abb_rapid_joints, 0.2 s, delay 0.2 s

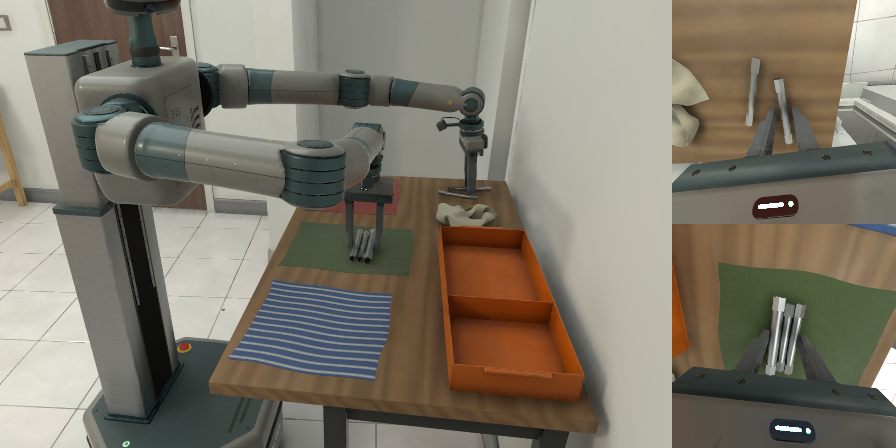R joints 90 19 -97 105 88 -83 -2, 547 -16 18, -1 0 -100, -100 3 1, 55. L joints 85 27 -88 36 -93 81 -165, 832 382 14, 9 0 -100, -10 100 -1, 30. Torso joints 633. Base. Camera 639 -1117 625, -13 88 -45, 99 14 -1
T_ROB_R: MoveAbsJ [89.8,19.0,-97.3,104.6,88.0,-82.6,-2.4], vmax, fine, tool0;
T_ROB_R: g_MoveTo 54.7;
T_ROB_L: MoveAbsJ [85.5,26.5,-88.2,35.6,-93.0,81.3,-165.3], vmax, fine, tool0;
T_ROB_L: g_MoveTo 30.0;
Set_torso [633.0];
Set_base [0.0,0.0,0.0];

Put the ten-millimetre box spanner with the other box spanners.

T_ROB_R: g_MoveTo 54.4;
T_ROB_L: MoveAbsJ [85.4,26.4,-88.1,35.2,-92.9,81.3,-165.6], vmax, fine, tool0;
T_ROB_L: g_MoveTo 0.0;
Set_base [0.0,0.2,0.0];
